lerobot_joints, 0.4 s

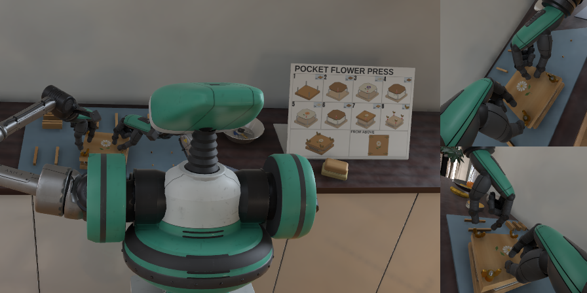R joints 39 -13 -26 100 -152 68 172, 544 162 71, 9 49 -87, 66 62 42, 0, tips 16 37 124, 16 58 125, 6 44 75, -10 40 66, -22 39 59. L joints 137 79 -119 119 90 -52 9, 519 257 95, -1 1 -100, -85 52 1, 16, tips 15 -25 124, 15 -68 125, 6 -43 74, -10 -40 66, -22 -39 59. Torso joints 128. Base. Camera -918 218 1184, 78 -19 -60, -15 -98 12
{"right_j1.pos": 38.9, "right_j2.pos": -13.0, "right_j3.pos": -26.4, "right_j4.pos": 100.4, "right_j5.pos": -152.1, "right_j6.pos": 68.5, "right_j7.pos": 171.8, "right_grip.pos": 0, "right_thumb_x.pos": 15.8, "right_thumb_y.pos": 36.7, "right_thumb_z.pos": 123.6, "right_index_x.pos": 16.3, "right_index_y.pos": 58.1, "right_index_z.pos": 125.2, "right_middle_x.pos": 6.2, "right_middle_y.pos": 43.6, "right_middle_z.pos": 74.6, "right_ring_x.pos": -9.8, "right_ring_y.pos": 40.4, "right_ring_z.pos": 65.8, "right_little_x.pos": -21.5, "right_little_y.pos": 39.3, "right_little_z.pos": 59.2, "left_j1.pos": 136.7, "left_j2.pos": 79.5, "left_j3.pos": -119.0, "left_j4.pos": 119.5, "left_j5.pos": 89.5, "left_j6.pos": -52.3, "left_j7.pos": 8.9, "left_grip.pos": 16, "left_thumb_x.pos": 15.0, "left_thumb_y.pos": -25.0, "left_thumb_z.pos": 124.3, "left_index_x.pos": 15.4, "left_index_y.pos": -68.2, "left_index_z.pos": 125.4, "left_middle_x.pos": 6.4, "left_middle_y.pos": -43.4, "left_middle_z.pos": 74.2, "left_ring_x.pos": -9.9, "left_ring_y.pos": -39.9, "left_ring_z.pos": 66.1, "left_little_x.pos": -21.5, "left_little_y.pos": -39.2, "left_little_z.pos": 59.4, "t1.pos": 128.2, "forward.pos": 0.0, "left.pos": 0.0, "turn_left.pos": 0.0}

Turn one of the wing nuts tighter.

{"right_j1.pos": 38.7, "right_j2.pos": -12.8, "right_j3.pos": -26.4, "right_j4.pos": 99.6, "right_j5.pos": -152.2, "right_j6.pos": 68.0, "right_j7.pos": 171.3, "right_grip.pos": 18, "right_thumb_x.pos": 9.9, "right_thumb_y.pos": 18.2, "right_thumb_z.pos": 126.1, "right_index_x.pos": 16.3, "right_index_y.pos": 58.5, "right_index_z.pos": 125.3, "right_middle_x.pos": 6.2, "right_middle_y.pos": 43.6, "right_middle_z.pos": 74.3, "right_ring_x.pos": -9.7, "right_ring_y.pos": 40.4, "right_ring_z.pos": 65.6, "right_little_x.pos": -21.3, "right_little_y.pos": 39.3, "right_little_z.pos": 59.2, "left_j1.pos": 134.2, "left_j2.pos": 66.6, "left_j3.pos": -119.6, "left_j4.pos": 105.0, "left_j5.pos": 96.8, "left_j6.pos": -47.4, "left_j7.pos": 3.8, "left_grip.pos": 15, "left_thumb_x.pos": 15.0, "left_thumb_y.pos": -26.0, "left_thumb_z.pos": 124.3, "left_index_x.pos": 14.7, "left_index_y.pos": -67.5, "left_index_z.pos": 125.9, "left_middle_x.pos": 6.4, "left_middle_y.pos": -43.4, "left_middle_z.pos": 74.7, "left_ring_x.pos": -9.9, "left_ring_y.pos": -40.9, "left_ring_z.pos": 66.1, "left_little_x.pos": -20.5, "left_little_y.pos": -39.2, "left_little_z.pos": 59.4, "t1.pos": 127.0, "forward.pos": -0.1, "left.pos": 0.1, "turn_left.pos": 0.0}
